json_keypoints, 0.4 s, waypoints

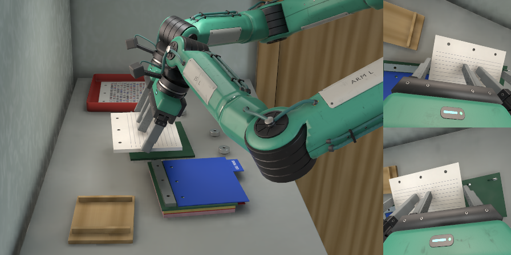R 698 -138 102, 41 16 -90, 17 -98 -10, 80. L 674 -8 101, 43 -1 -90, 19 -98 10, 80. Base. Camera 539 1274 668, 2 -92 -39, -100 -4 3
{"right": {"points": [648.8, -157.0, 210.4, 689.1, -88.8, 107.4, 706.0, -187.0, 97.6]}, "left": {"points": [621.9, -6.4, 209.0, 683.3, -56.5, 105.9, 664.2, 41.3, 95.7]}, "base": [0.0, 0.0, 0.000]}

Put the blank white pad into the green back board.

{"right": {"points": [627.9, -246.9, 207.7, 667.1, -176.8, 106.1, 684.8, -272.4, 94.1]}, "left": {"points": [597.5, -105.0, 207.9, 659.0, -157.0, 106.3, 641.0, -61.4, 93.9]}, "base": [-0.1, -0.3, 0.000]}
